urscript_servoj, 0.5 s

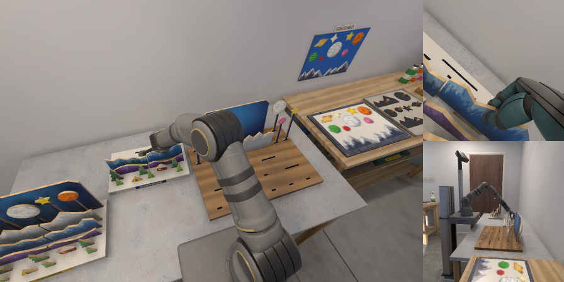R joints -10 44 16 94 -82 25 97, 580 170 91, 4 2 -100, 99 -11 4, 2, tips 13 31 105, 18 45 106, 4 46 105. Torso joints 591. Base. Head -18 49. Camera 14 135 760, 62 -20 -75, -31 -95 0
servoj([-0.1672, 0.7705, 0.2788, 1.6466, -1.4254, 0.4390, 1.6855])
rq_move(249)
set_thumb([0.013, 0.031, 0.105])
set_index([0.018, 0.045, 0.106])
set_middle([0.004, 0.046, 0.105])
set_torso([0.591])
set_base([0.000, 0.000, 0.0000])
set_head([-0.3140, 0.8549])

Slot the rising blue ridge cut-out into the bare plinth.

servoj([-0.1903, 0.7901, 0.2517, 1.6475, -1.4779, 0.4287, 1.7380])
rq_move(255)
set_thumb([0.015, 0.042, 0.101])
set_index([0.017, 0.038, 0.104])
set_middle([0.004, 0.044, 0.104])
